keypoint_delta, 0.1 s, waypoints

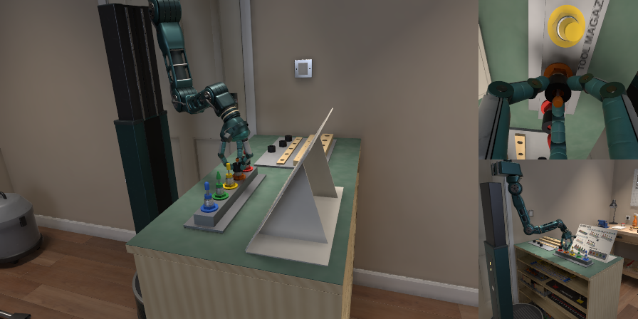R -31 383 1037, 0 100 0, -73 0 68, 27, tips 0 -22 151, 19 11 151, -19 11 151. Base. Camera 1332, -2 33 94, 100 7 0

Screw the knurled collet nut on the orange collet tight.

R500499501489500507512500490t500524487i471483480m529483480 B500500500
